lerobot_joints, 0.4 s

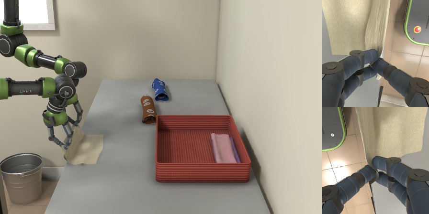R joints -24 -16 100 12 -108 26, 308 -112 878, 22 0 -97, 97 -2 22, 0, tips 0 -8 146, 12 4 147, -12 6 148. L joints -26 -16 100 12 -108 27, 304 101 879, 22 -1 -97, -97 1 -22, 0, tips 0 4 145, 12 -5 147, -12 -4 147. Torso joints 815. Base. Camera 687 -1497 1587, -1 93 -37, 100 1 0
{"right_j1.pos": -23.7, "right_j2.pos": -16.0, "right_j3.pos": 99.8, "right_j4.pos": 11.5, "right_j5.pos": -108.3, "right_j6.pos": 25.9, "right_grip.pos": 0, "right_thumb_x.pos": 0.0, "right_thumb_y.pos": -7.8, "right_thumb_z.pos": 145.7, "right_index_x.pos": 11.5, "right_index_y.pos": 4.4, "right_index_z.pos": 147.2, "right_middle_x.pos": -11.5, "right_middle_y.pos": 5.7, "right_middle_z.pos": 147.5, "left_j1.pos": -26.2, "left_j2.pos": -15.9, "left_j3.pos": 99.8, "left_j4.pos": 12.2, "left_j5.pos": -108.1, "left_j6.pos": 26.6, "left_grip.pos": 0, "left_thumb_x.pos": 0.0, "left_thumb_y.pos": 4.5, "left_thumb_z.pos": 145.3, "left_index_x.pos": 11.5, "left_index_y.pos": -4.7, "left_index_z.pos": 147.5, "left_middle_x.pos": -11.5, "left_middle_y.pos": -4.4, "left_middle_z.pos": 146.6, "t1.pos": 815.3, "forward.pos": 0.0, "left.pos": 0.0, "turn_left.pos": 0.0}

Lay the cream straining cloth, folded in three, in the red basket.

{"right_j1.pos": -22.5, "right_j2.pos": -13.9, "right_j3.pos": 97.9, "right_j4.pos": 11.8, "right_j5.pos": -110.4, "right_j6.pos": 25.0, "right_grip.pos": 0, "right_thumb_x.pos": 0.0, "right_thumb_y.pos": 21.7, "right_thumb_z.pos": 127.4, "right_index_x.pos": 11.5, "right_index_y.pos": -18.9, "right_index_z.pos": 133.7, "right_middle_x.pos": -11.5, "right_middle_y.pos": -18.6, "right_middle_z.pos": 133.9, "left_j1.pos": -24.9, "left_j2.pos": -13.7, "left_j3.pos": 97.8, "left_j4.pos": 12.4, "left_j5.pos": -110.3, "left_j6.pos": 25.7, "left_grip.pos": 0, "left_thumb_x.pos": 0.0, "left_thumb_y.pos": -23.6, "left_thumb_z.pos": 127.4, "left_index_x.pos": 11.5, "left_index_y.pos": 19.1, "left_index_z.pos": 133.6, "left_middle_x.pos": -11.5, "left_middle_y.pos": 17.2, "left_middle_z.pos": 134.1, "t1.pos": 815.4, "forward.pos": -0.1, "left.pos": 0.0, "turn_left.pos": 0.0}
